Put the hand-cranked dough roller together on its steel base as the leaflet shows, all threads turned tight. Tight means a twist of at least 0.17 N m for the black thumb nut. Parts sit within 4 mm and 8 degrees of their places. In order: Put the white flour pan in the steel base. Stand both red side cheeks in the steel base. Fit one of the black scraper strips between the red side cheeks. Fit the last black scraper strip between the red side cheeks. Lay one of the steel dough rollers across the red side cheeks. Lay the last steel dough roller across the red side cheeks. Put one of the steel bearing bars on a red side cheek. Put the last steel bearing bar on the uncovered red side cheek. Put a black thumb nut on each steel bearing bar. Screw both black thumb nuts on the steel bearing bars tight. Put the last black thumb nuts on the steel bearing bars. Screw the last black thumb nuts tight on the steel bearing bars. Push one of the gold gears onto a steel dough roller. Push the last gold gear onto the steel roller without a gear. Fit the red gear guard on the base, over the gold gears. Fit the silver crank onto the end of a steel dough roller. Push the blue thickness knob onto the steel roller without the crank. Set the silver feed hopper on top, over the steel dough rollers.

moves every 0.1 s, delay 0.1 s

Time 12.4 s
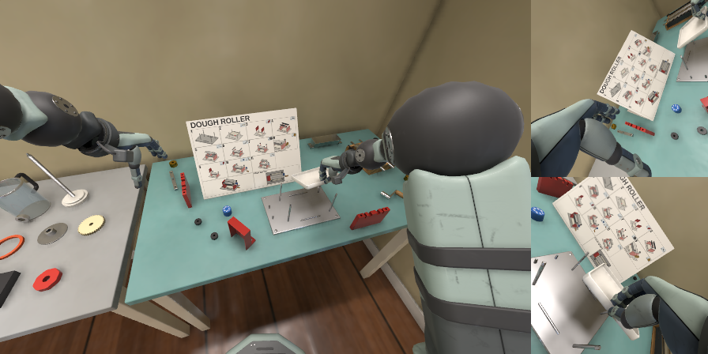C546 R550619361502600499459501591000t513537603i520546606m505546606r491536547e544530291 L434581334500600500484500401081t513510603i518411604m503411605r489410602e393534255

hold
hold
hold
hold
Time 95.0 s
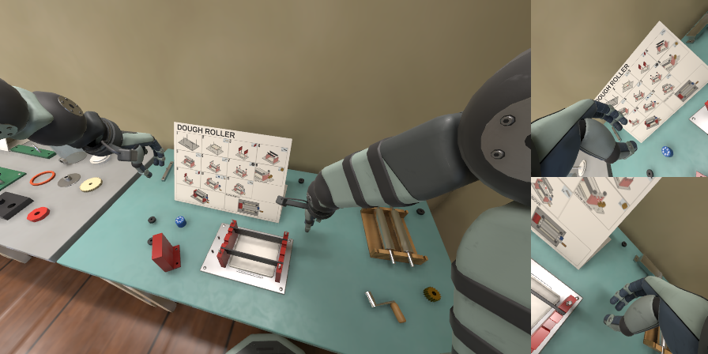C546 R532629324488596474550528582015t512525605i520553606m505553605r492534555e539518275 L434582334499600500484500401027t512480604i520441605m505441606r492466555e391535255

R517525505494536492500e491526533
R514521504494530493500
R510515503496522494500
R507509501498514496500
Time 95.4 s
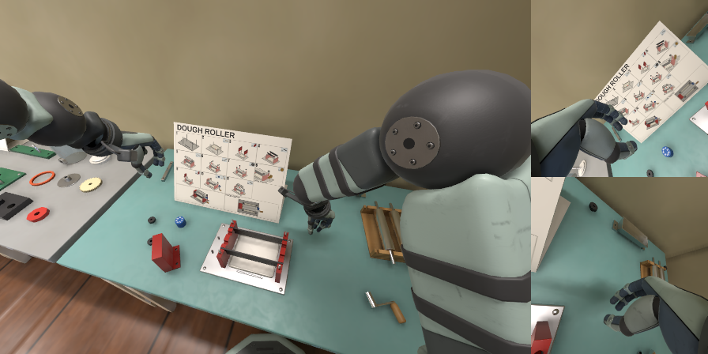C546 R538638326486595472582526550015t512525605i520553606m505553605r492534555e536527285 L434582334499600500484500401027t512480604i520441605m505441606r492466555e391535255

hold
hold
hold
hold
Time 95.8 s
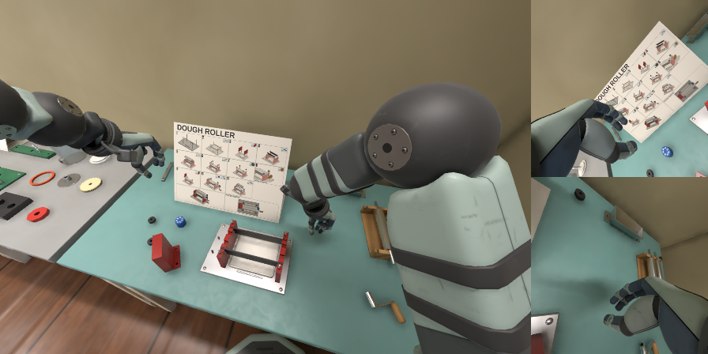C546 R538639326487595472585525546015t512525605i520553606m505553605r492534555e535528287 L434582334499600500484500401027t512480604i520441605m505441606r492466555e391535255

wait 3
Lt500503501i499495501m499504498
Lt500512502i497485502m499514488
Lt500522501i495476500m499522472
Lt501526498i495475497m500517467
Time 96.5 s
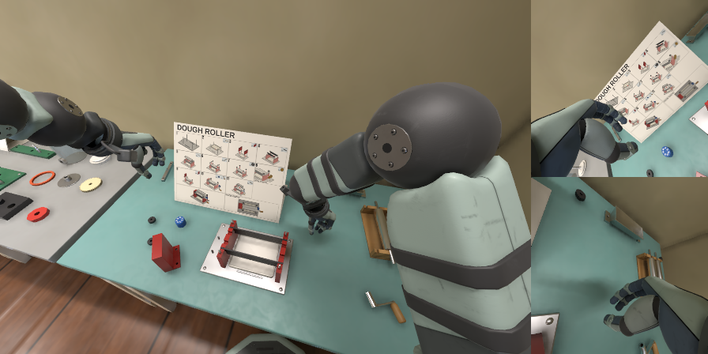C546 R538639326487595472585525546015t512525605i520553606m505553605r492534555e535528287 L434582334499600500484500401033t512487606i519432607m505450599r492466555e391535255

Lt501520497i495483496m501508473
Lm501502483
Li498497499
Lm500501495
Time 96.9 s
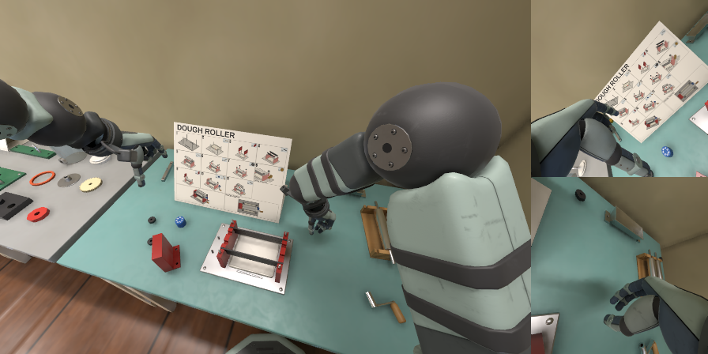C546 R538638326487595472585525546015t512525605i520553606m505553605r492534555e535528287 L434582334499600500484500401060t513510603i513411604m505463566r492466555e391535255

hold
Lm500500499
Rt500495501i499507501m500496497
Rt500483502i498519502m499486485
Rt500471500i497529500m499484471
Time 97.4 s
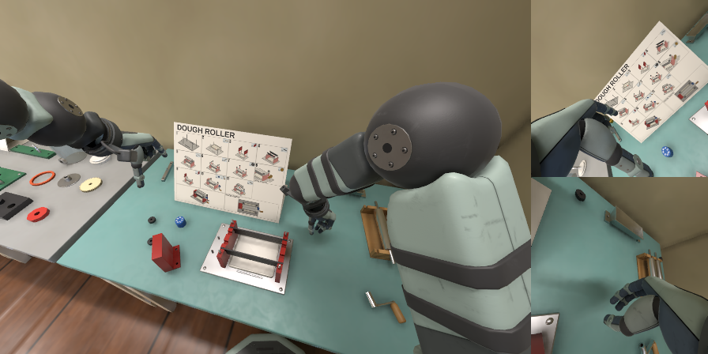C546 R538639326487595472585525546018t512523605i520557606m505551603r492534555e535528287 L434582334499600500484500401061t513511603i513411604m505464563r492466555e391535255

Rt501470498i495529497m500490466
Rt501478497i495519496m501496473
Ri496509497m501500486
Rm501500493
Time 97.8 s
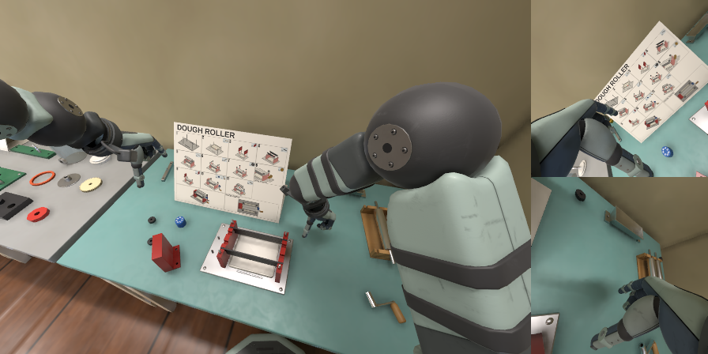C546 R538639326487595472585525546057t513492604i514588604m505537567r492534555e535528287 L434582334499600500484500401061t513511603i513411604m505464563r492466555e391535255

Rm500500497
hold
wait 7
B500500498
B501500490
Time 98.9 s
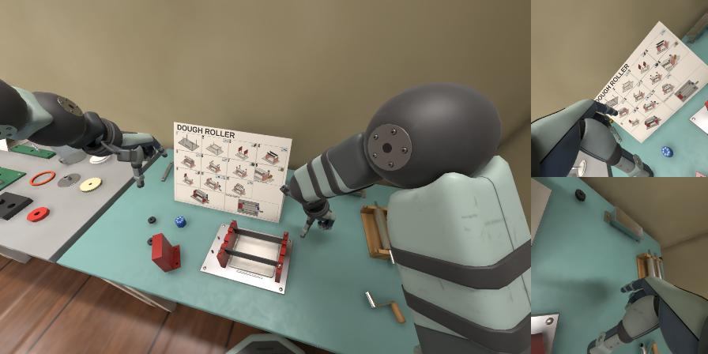C546 R538639326487595472585525546061t513490603i513589604m505537562r492534555e535528287 L434582334499600500484500401061t513511603i513411604m505464563r492466555e391535255

B504500478
B506499464
B508498452
B509498441
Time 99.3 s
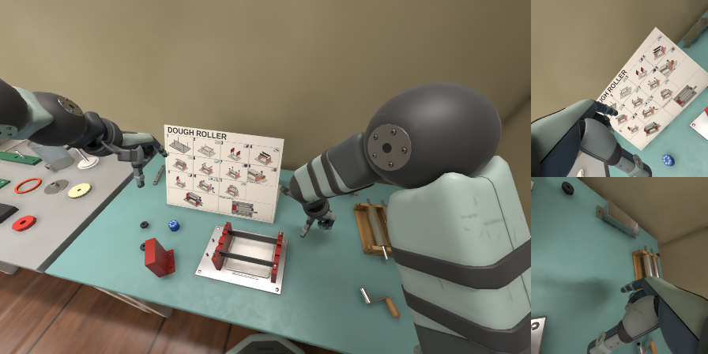C546 R539638326487595472585525546061t513490603i513589604m505537562r492534555e537529287 L434582334500600500484500401061t513511603i513411604m505464563r492466555e393535258

B510498433
B511498427
B512497422
B512497420
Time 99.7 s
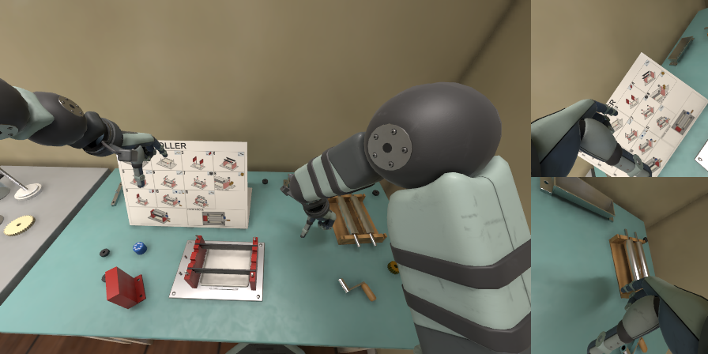C546 R538638326487595472585525546061t513490603i513589604m505537562r492534555e537528286 L434582334499600500484500401061t513511603i513411604m505464563r492466555e393535259

B512497422
R502500499 B512498425
B511498431
B509498440
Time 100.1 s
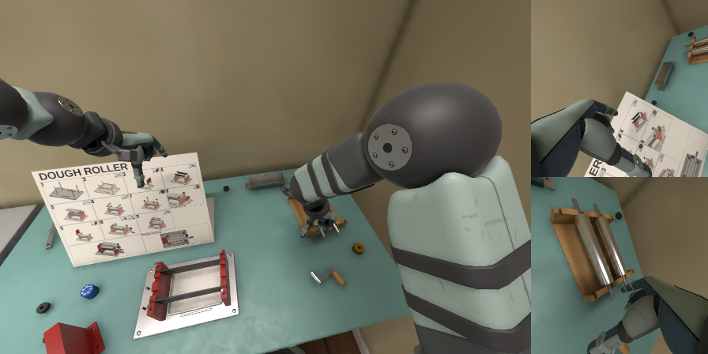C546 R538639326486595472585525546061t513490603i513589604m505537562r492534555e537528286 L434582334499600500484500401061t513511603i513411604m505464563r492466555e392535258

B507498450
B506499460
B504500474
B502500487
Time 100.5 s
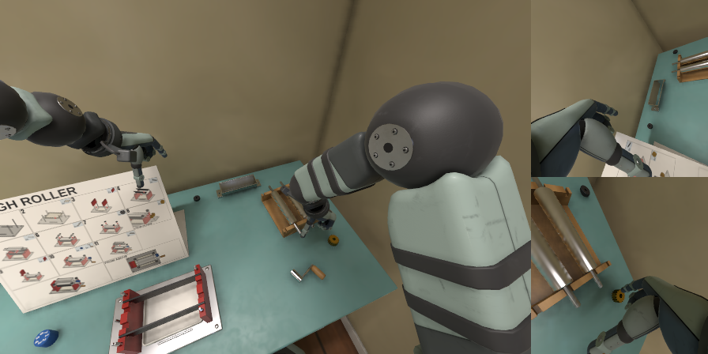C546 R538639326486595472585525546061t513490603i513589604m505537562r492534555e535528286 L434582334499600500484500401061t513511603i513411604m505464563r492466555e391535256

hold
hold
hold
hold
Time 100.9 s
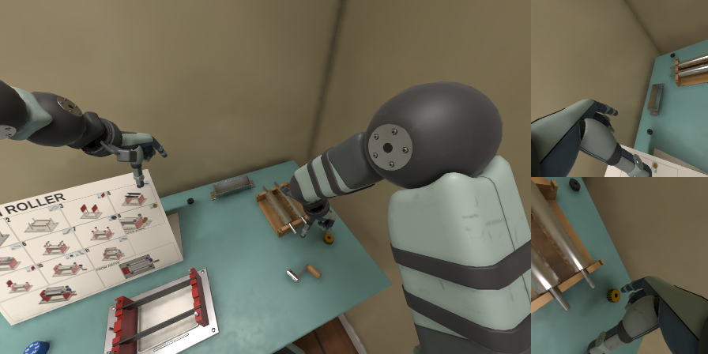C546 R538638326487595472585525546061t513490603i513589604m505537562r492534555e535528287 L434582334499600500484500401061t513511603i513411604m505464563r492466555e391535255

hold
hold
hold
hold
